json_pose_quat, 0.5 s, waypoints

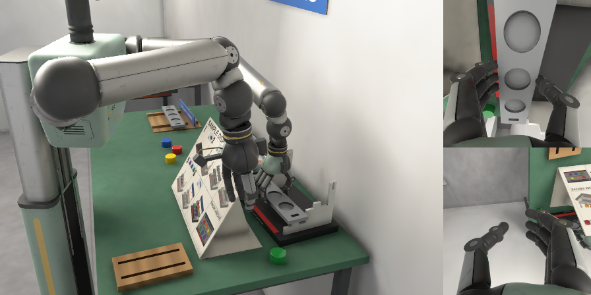R 499 -369 1131, 13 4 -99, -31 95 0, 29, tips 0 -24 145, 23 23 147, 0 22 147, -23 22 147. L 609 18 908, 0 0 -100, 91 41 0, 62, tips 0 41 145, 23 -38 147, 0 -38 146, -23 -38 147. Base. Camera 466 -1142 1617, -2 90 -43, 100 3 1
{"right": {"position": [0.499, -0.369, 1.131], "rotation": [0.067, -0.155, 0.986, 0.011], "gripper": 0.029, "thumb": [0.000, -0.024, 0.145], "index": [0.023, 0.023, 0.147], "middle": [0.000, 0.022, 0.147], "ring": [-0.023, 0.022, 0.147]}, "left": {"position": [0.609, 0.018, 0.908], "rotation": [0.001, -0.545, -0.838, -0.002], "gripper": 0.062, "thumb": [0.000, 0.041, 0.145], "index": [0.023, -0.038, 0.147], "middle": [0.000, -0.038, 0.146], "ring": [-0.023, -0.038, 0.147]}, "base": [0.000, 0.000, 0.000]}

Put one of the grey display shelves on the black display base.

{"right": {"rotation": [0.067, -0.154, 0.986, 0.010], "thumb": [0.000, -0.025, 0.145], "ring": [-0.023, 0.023, 0.147]}, "left": {"position": [0.610, 0.018, 0.905], "rotation": [0.005, -0.541, -0.841, -0.001], "gripper": 0.047, "thumb": [0.000, 0.016, 0.140], "index": [0.023, -0.024, 0.145], "middle": [0.000, -0.024, 0.144], "ring": [-0.023, -0.025, 0.145]}}
